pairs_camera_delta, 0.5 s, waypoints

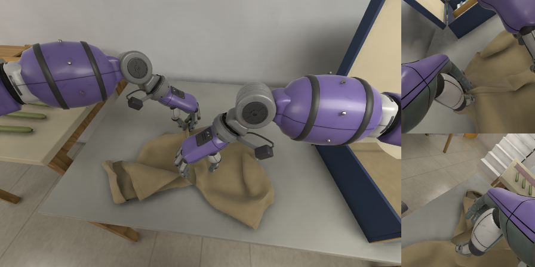R -4 96 433, 0 64 77, -99 11 -9, 50, tips 15 14 124, 21 79 125, 4 79 125, -13 80 122. L -45 -21 519, 0 64 76, -99 11 -10, 0, tips 16 -42 123, 22 -57 125, 4 -56 125, -13 -51 122. Base. Head 0 50. Camera 516, 0 -64 -77

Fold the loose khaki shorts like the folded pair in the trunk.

R: position x=-12 y=-14 z=+25 rotation rx=+0.1 ry=+0.3 rz=+0.6 grip=+3 thumb thumb_x=+0 thumb_y=-1 thumb_z=+0 index index_x=+0 index_y=+0 index_z=+0 middle middle_x=+0 middle_y=+2 middle_z=+0 ring ring_x=+0 ring_y=+2 ring_z=+0 | L: position x=-3 y=-22 z=+18 rotation rx=+0.1 ry=-0.4 rz=-0.5 thumb thumb_x=+0 thumb_y=-10 thumb_z=-3 index index_x=-1 index_y=+9 index_z=-3 middle middle_x=+0 middle_y=+3 middle_z=-1 ring ring_x=+0 ring_y=+0 ring_z=+0 | base forward=+0 left=+0 turn_left=+0.0 | head pan=+0.0 tilt=-0.1
